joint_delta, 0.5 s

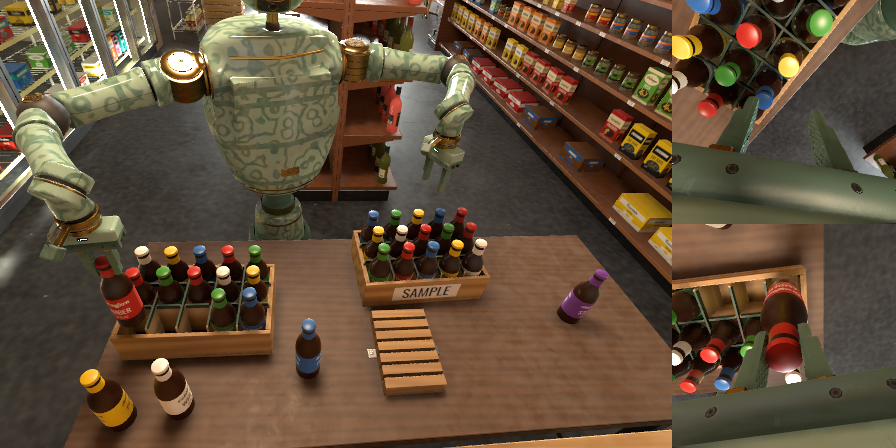R joints 64 79 -61 96 120 -109 65, 408 -493 298, 1 1 -100, -24 -97 -1, 29. L joints 88 69 -87 114 122 -109 -5, 402 340 312, 0 0 -100, -100 -10 0, 52. Torso joints 435. Base. Camera 1049 -310 898, -66 35 -66, 42 90 6

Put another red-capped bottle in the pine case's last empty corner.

R394462472453378668414471 L500501500500500501499500 B500500500
